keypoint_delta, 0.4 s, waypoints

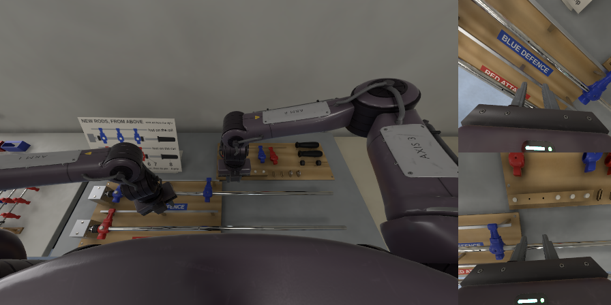R 18 581 261, 0 100 0, 100 0 4, 31. L -229 587 155, -1 100 0, 84 1 54, 31. Base. Head 0 56. Camera 708, 0 83 56, 100 0 0

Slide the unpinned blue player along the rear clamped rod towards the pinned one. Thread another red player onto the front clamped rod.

R602515567500500495500500498 L617503530510499478494500523 B500500500 E500500
